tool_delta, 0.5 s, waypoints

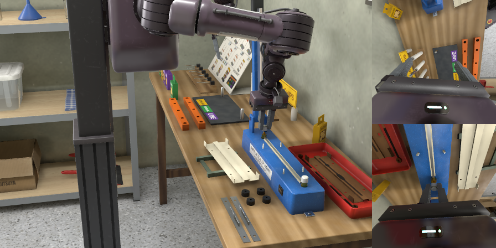R 250 618 1473, -4 98 20, -98 0 -19, 17. L 173 446 1744, 21 98 -7, -97 22 7, 110. Base. Camera 726, 0 38 92, 100 1 0

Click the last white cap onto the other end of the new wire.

R502500510501501500483 L499500501500500500500 B500500500
